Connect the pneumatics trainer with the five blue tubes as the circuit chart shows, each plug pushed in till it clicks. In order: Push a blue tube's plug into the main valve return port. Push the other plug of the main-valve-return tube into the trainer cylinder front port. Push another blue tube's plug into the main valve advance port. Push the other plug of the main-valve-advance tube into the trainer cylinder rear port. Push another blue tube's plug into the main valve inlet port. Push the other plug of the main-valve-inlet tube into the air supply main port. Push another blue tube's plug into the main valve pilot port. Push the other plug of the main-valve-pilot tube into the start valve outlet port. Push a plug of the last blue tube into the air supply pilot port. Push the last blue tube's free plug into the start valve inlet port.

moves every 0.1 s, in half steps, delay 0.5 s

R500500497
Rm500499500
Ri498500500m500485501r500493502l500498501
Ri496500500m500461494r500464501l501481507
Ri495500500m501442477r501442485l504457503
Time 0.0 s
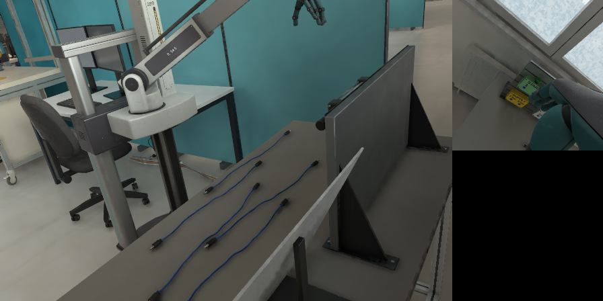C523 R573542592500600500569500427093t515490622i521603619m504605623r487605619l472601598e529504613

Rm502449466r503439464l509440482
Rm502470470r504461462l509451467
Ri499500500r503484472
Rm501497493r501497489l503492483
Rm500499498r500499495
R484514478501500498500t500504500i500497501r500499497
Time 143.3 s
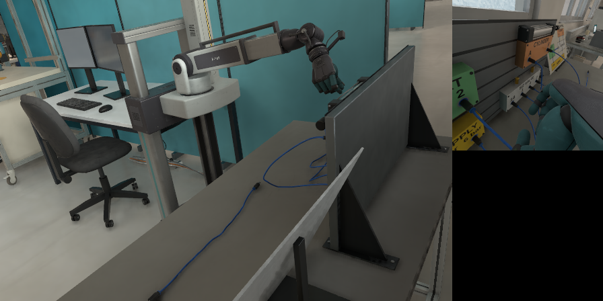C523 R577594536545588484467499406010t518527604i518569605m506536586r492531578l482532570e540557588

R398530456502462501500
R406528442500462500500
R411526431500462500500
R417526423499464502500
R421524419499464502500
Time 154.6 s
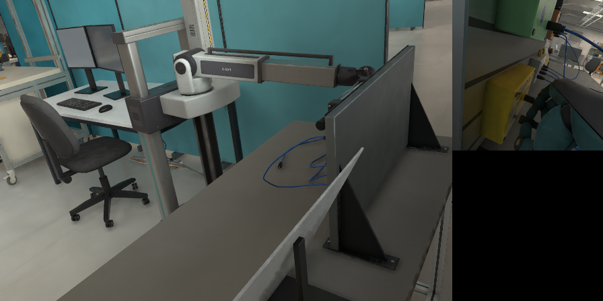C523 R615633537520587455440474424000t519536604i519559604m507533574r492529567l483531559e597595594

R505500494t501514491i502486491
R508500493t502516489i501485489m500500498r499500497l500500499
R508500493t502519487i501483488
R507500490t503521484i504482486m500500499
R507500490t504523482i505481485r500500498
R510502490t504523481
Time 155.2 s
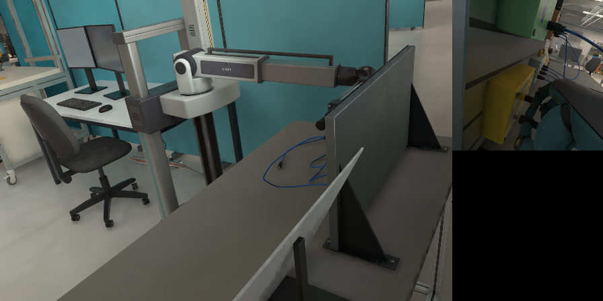C523 R615633537520587455440474424000t519536604i522557604m507532572r492529566l483531558e598595594

R511502488t505523481
R512502487
R514502488
R512502487t504522482i505480483l501500500
R511502488
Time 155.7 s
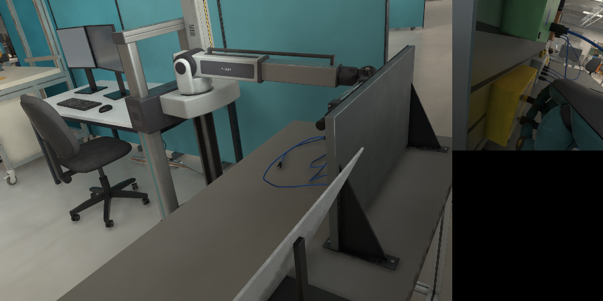C523 R616632536520587455440474424000t517537604i519557603m507533570r492529564l482531557e599595593

hold
hold
R500502497
R496502502
R496502502
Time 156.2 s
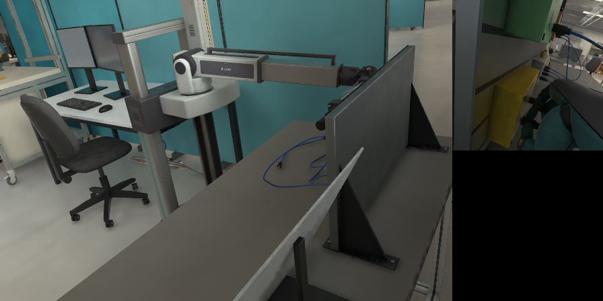C523 R618632535520587454440474424000t516537604i519557603m507533570r492529564l483531557e600595592

Rt503518486i504482487m500500499
Ri504483487
Rt503520484i505481485
R498500499t502518489i503484489
R498498499t500506496i501494497r500500499
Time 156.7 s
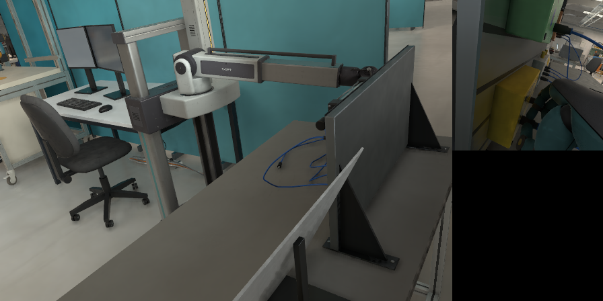C523 R617633536520587455440474424000t517537605i519557603m507533570r492529564l483531556e600595593

Rt500499500i500501500r499500500l499500500
R498498499r499500500l499500500
Ri500501500r500501500l501500500
Rt500499499r501500500l501500500
Rt500497499i500502500
Rt500493500i499507501m500500505r500500503l500500502
Rt500491500i498511502m500501507r499501506l500500508
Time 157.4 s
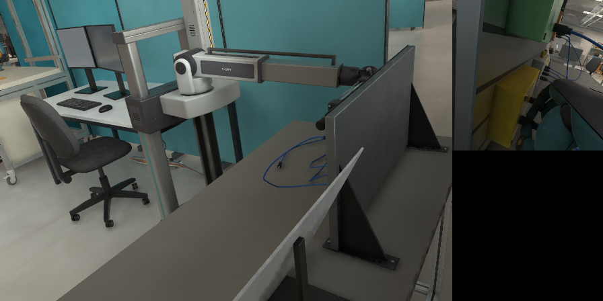C523 R617632536520587455440474424000t518536605i519559604m507533570r492529564l482531556e600595593

R499490504t500494500i499508501m500502509l500501510
R496472515500502500500t500498499i499503500m500503509l500501509
R482460531501506498500m499503508r500500506l500501505
R462460551501510498500i500499500m500501503r500500505l500502504
R441470563502516497500m500501503r500500504l501501502
R424482565504524495500r499501503l500501502
